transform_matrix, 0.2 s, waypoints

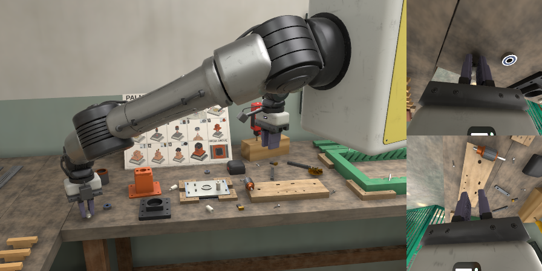R 396 -14 181, -1 2 -100, 99 11 0, 18. L 547 530 22, 0 0 -100, 5 -100 0, 13. Base. Camera -447 615 564, 85 -41 -32, -44 -90 -2
right matrix: -0.109 0.994 -0.005 0.396 0.994 0.109 0.024 -0.014 0.024 -0.003 -1.000 0.181; gripper: 0.018
left matrix: 0.999 0.046 0.002 0.547 0.046 -0.999 -0.004 0.530 0.002 0.004 -1.000 0.022; gripper: 0.013
base: 0.000 0.000 0.000

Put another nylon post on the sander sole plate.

right matrix: -0.167 0.981 -0.097 0.466 0.918 0.191 0.349 0.041 0.361 -0.030 -0.932 0.201; gripper: 0.017
left matrix: 0.915 0.402 0.043 0.543 0.404 -0.901 -0.159 0.477 -0.026 0.163 -0.986 0.102; gripper: 0.000
